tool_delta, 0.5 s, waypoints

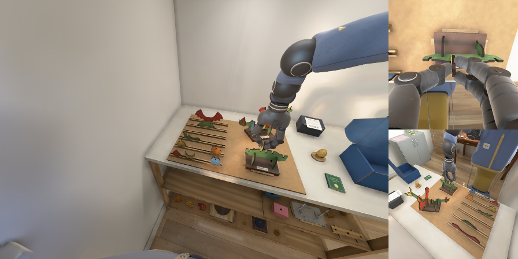R 317 428 414, 6 100 -2, 95 -6 -31, 0, tips 0 -11 175, 15 10 178, -15 11 177. Base. Camera 580, 0 64 77, 100 0 0

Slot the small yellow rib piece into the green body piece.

R500500513499499500500t500527484i500477489m500479489
